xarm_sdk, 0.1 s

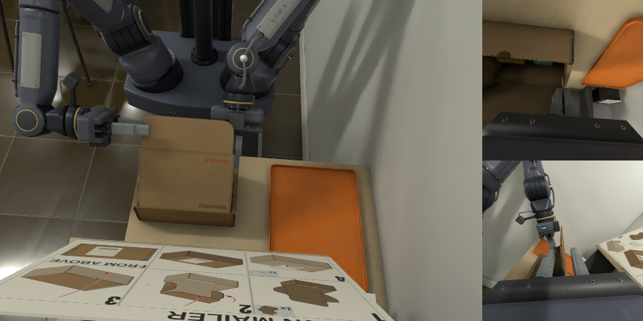R 443 -68 213, 1 100 0, 75 0 66, 30. L 461 116 127, 74 0 -67, 0 100 0, 2. Base. Camera 896 111 890, -50 3 -87, -5 100 6
right.set_servo_cartesian([443.4, -67.7, 212.8, 90.0, -48.8, 179.7])
right.set_gripper_position(232)
left.set_servo_cartesian([461.2, 116.2, 127.1, -179.6, 47.7, -179.6])
left.set_gripper_position(15)
base.move(0.0, 0.0, 0.0)

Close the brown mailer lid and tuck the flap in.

right.set_servo_cartesian([443.3, -67.7, 212.9, 90.0, -48.8, 179.7])
right.set_gripper_position(20)
left.set_servo_cartesian([461.6, 116.2, 127.3, -179.4, 48.0, -179.4])
left.set_gripper_position(0)
